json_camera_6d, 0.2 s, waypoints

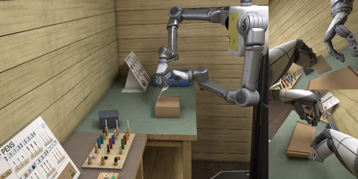R 207 -27 2148, 17 94 28, -47 33 -82, 23, tips 15 31 134, 25 70 135, 7 71 135, -12 71 132. L 202 -32 2027, -66 68 33, 75 64 19, 0, tips 18 -46 133, 25 -55 135, 6 -58 135, -11 -50 129. Base. Camera 720, -5 -96 -27
{"right": {"position": [0.207, -0.027, 2.148], "rotation": [0.865, -0.008, -0.501, -0.471, 0.330, -0.818], "gripper": 0.023, "thumb": [0.015, 0.031, 0.134], "index": [0.025, 0.070, 0.135], "middle": [0.007, 0.071, 0.135], "ring": [-0.012, 0.071, 0.132]}, "left": {"position": [0.202, -0.032, 2.027], "rotation": [0.083, -0.367, 0.927, 0.745, 0.640, 0.187], "gripper": 0.000, "thumb": [0.018, -0.046, 0.133], "index": [0.025, -0.055, 0.135], "middle": [0.006, -0.058, 0.135], "ring": [-0.011, -0.050, 0.129]}, "base": [0.000, 0.000, 0.000]}

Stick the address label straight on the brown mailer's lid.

{"right": {"position": [0.207, -0.026, 2.149], "rotation": [0.865, -0.009, -0.501, -0.470, 0.331, -0.818], "gripper": 0.023, "thumb": [0.015, 0.031, 0.134], "index": [0.025, 0.070, 0.135], "middle": [0.007, 0.070, 0.135], "ring": [-0.012, 0.071, 0.132]}, "left": {"position": [0.202, -0.029, 2.027], "rotation": [0.063, -0.375, 0.925, 0.748, 0.631, 0.205], "gripper": 0.000, "thumb": [0.018, -0.072, 0.121], "index": [0.020, -0.036, 0.125], "middle": [0.006, -0.049, 0.130], "ring": [-0.011, -0.049, 0.129]}, "base": [0.000, 0.000, 0.000]}
